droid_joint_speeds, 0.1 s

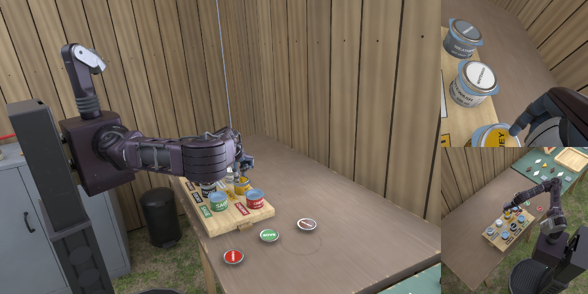R joints 115 79 -124 130 65 -48 37, 422 -231 908, 0 0 -100, 92 40 0, 19, tips 13 17 105, 13 60 105, 5 36 62, -8 34 55, -18 33 50. Torso joints 605. Base. Camera -130 -945 1374, 52 77 -36, 79 -59 -12

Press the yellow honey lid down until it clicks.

[-0.11, -0.01, -0.03, 0.00, -0.15, 0.08, 0.09, 0.77, 0.000, 0.000, 0.000, 0.000, 0.000, 0.000, 0.000, 0.000, 0.000, 0.000, 0.000, 0.000, 0.000, 0.000, 0.000, 0.000, 0.000, 0.000, 0.00]
